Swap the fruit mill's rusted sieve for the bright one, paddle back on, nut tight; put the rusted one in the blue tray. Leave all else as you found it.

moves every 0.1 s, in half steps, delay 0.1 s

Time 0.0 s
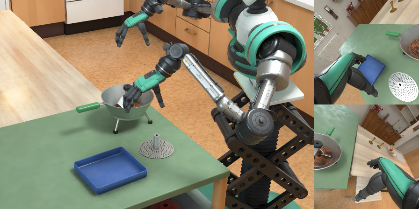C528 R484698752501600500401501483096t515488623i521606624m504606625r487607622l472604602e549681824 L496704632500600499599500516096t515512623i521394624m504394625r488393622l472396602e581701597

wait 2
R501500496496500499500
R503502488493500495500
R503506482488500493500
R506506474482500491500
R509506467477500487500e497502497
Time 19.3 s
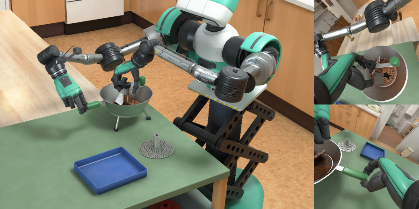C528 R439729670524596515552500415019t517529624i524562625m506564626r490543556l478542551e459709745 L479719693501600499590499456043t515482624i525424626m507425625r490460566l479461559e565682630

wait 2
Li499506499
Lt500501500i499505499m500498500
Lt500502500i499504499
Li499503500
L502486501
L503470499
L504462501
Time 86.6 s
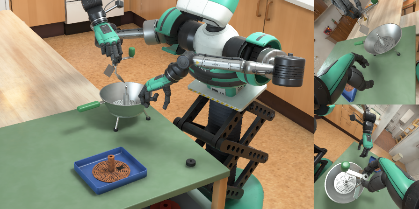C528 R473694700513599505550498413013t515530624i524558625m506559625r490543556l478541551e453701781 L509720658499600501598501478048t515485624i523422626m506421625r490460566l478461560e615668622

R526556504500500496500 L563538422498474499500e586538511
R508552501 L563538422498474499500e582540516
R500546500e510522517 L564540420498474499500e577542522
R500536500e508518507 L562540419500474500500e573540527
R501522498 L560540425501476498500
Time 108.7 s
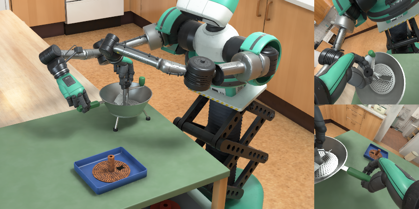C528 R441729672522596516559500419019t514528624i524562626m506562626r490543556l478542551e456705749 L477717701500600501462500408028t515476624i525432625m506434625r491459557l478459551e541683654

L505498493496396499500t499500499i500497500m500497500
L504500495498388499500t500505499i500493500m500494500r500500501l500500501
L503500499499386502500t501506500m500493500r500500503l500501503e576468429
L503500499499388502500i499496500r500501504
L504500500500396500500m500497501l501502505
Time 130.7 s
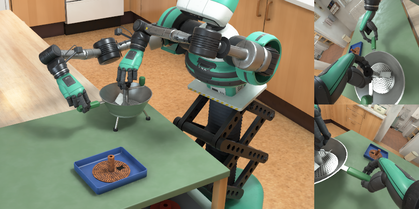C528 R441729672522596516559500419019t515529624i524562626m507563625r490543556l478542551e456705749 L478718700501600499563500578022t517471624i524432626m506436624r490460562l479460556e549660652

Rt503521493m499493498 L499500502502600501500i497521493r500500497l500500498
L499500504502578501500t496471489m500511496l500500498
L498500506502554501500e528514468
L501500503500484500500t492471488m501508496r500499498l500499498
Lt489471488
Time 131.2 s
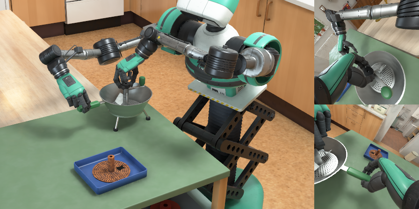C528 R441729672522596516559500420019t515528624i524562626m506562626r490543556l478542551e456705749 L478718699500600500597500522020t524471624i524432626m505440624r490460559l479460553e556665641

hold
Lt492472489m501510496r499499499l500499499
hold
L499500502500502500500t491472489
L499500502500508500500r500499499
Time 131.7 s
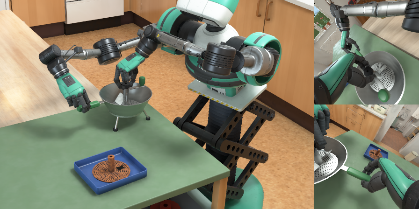C528 R441729673522596516559500419019t515528624i524562626m506562626r490543556l478542551e456705749 L478718699500600499593500536021t520471624i524432626m505437624r490459557l478458551e555664642

L499500502502512501500t490472488
L499500504502514501500
L500500500500500500500
Lt488471488r500499499
hold
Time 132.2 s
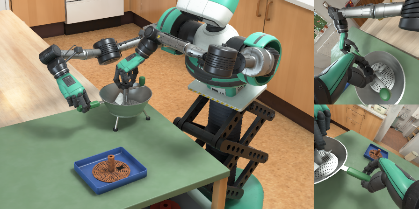C528 R441729673522596516559500419019t515528624i524562626m506562626r490543556l478542551e456705749 L478718699500600500595500533021t520471624i524432626m505438624r490458556l478458551e556665641

hold
L500500500500502500500
Rt502518494i498490496m500495498 Lt489475491i498517495m500508497
Rt501508498i499496499m500498499 L500498500t494489497i499507498m500503499
Rt500499500i500501500m500501500 L500494500t500501500i500499500m500499500
Rt500499500i500501500 L500480500
R500498500t500499500i500502500m500502500 L500464500t500501500i500499500m501498500
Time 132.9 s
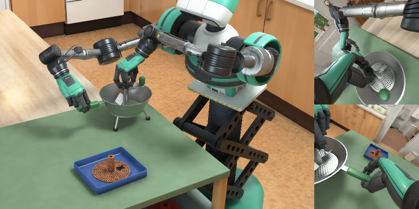C528 R441729672522596516559500420022t515526624i524563626m506563626r490543556l478542551e456705749 L478716699500600500594500533026t520474625i524431626m505436625r490457556l478458551e556665641

R499484502t500499500i500502500m500502500 L504448495500504500500t500501500i500498500m500498500
R501468503t500496500i500505500m500505500 L510436487500508500500t499504500i500496500m500496500r500501501l500500501
R498448506499502502500t500491500i500511500m500510500r500500503l500499501 L519442469500514500500t497509500i499492499m500490500r500502504l500500503e539486473
R490436509498506506500t500499500i500503500m500503500r500499504l501498505 L526456450500522500500t497513500i499488499m501485500r500503505l500501503e556496458
R478438522494512509500t500497500i499504499m500504499r500498507l500498504 L533470438500528500500t497516500i500485500m501482501r500501506l501502505
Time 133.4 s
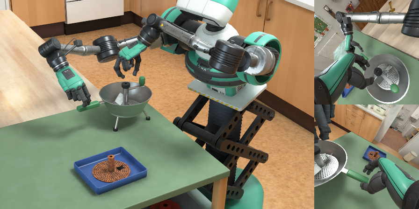C528 R440719673520597515558500418037t515520624i524572626m506572626r490543558l478541552e456700749 L481702693500600499598500522043t518482625i524423625m505426625r490459559l478459553e564661636

R466452536493516512500t500494500i499506499m500507499l501499506 L536478432500530500500t498515500i500487500m501484501l500501503
R454458544491520518500t500487500i500513500m500513500r500500503 L533480434502530501500r500501503
R452464545490522520500t500483500i500516500m500516500r500500502l501499504 L533482440503528499500t499505500r500500502l500500502
R456466545491522518500t500488500i500513500m500512500r500500502l500500502 L527486453501522498500r500500502
R460468542491520516500l500500501 L518488466500514500500r500500502
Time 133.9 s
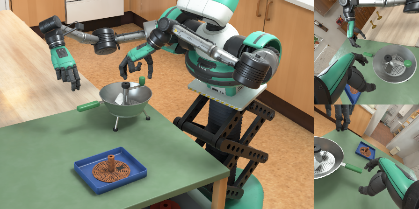C528 R428708684507600504542501409068t515505625i524588626m506588625r490541565l479539559e453698763 L490697676500600500600500497072t515497625i524410626m506410626r490460564l478460558e581668625

R467476534493516512500r500499501 L509494482500508500500r500500502l501500501
R476484523494510509500r500499501
R487492510498506506500 L500500500
R497496503 Ll500501501
hold
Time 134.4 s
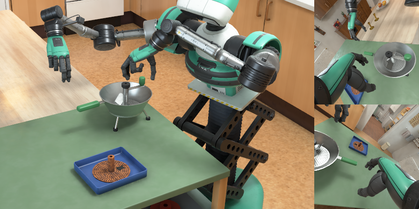C528 R422704689500600500533500406072t515503625i524590626m506590625r490540566l479539559e452698769 L491696674500600500600500493072t515497625i524410625m506410626r490460566l479460559e583669624

hold
hold
hold
hold
hold
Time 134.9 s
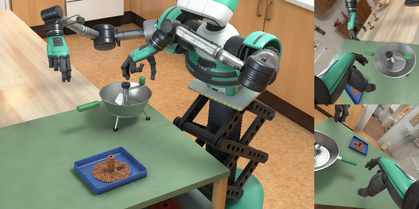C528 R422704689500600500533500406072t515503625i524590626m506590625r490540566l479539559e452698769 L491696674500600500600500493072t515497625i524410625m506410626r490460566l479461559e583669624

hold
hold
hold
hold
hold
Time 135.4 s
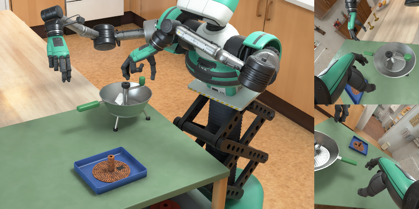C528 R422704689500600500533500406072t515503625i524590626m506590625r490540566l479539559e452698769 L491696674500600500600500493072t515497625i524410625m506410626r490460566l479461559e583669624

done
